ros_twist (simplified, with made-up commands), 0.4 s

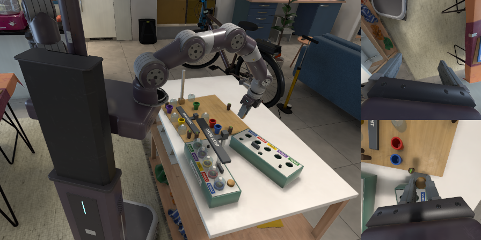R 373 -565 138, 14 19 -97, 84 -55 1, 27. L 337 462 295, 0 0 -100, 0 100 0, 94. Base. Camera -691 -436 803, 80 14 -58, 22 -97 6

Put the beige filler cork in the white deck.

right_twist: {linear: {x: -0.210, y: -0.003, z: -0.011}, angular: {x: 0.00, y: 0.01, z: 1.18}}
right_gripper: {position: 0.001}
left_twist: {linear: {x: 0.000, y: 0.000, z: 0.000}, angular: {x: 0.00, y: 0.00, z: 0.00}}
left_gripper: {position: 0.094}
cmd_vel: {linear: {x: 0.000, y: 0.000}, angular: {z: 0.000}}
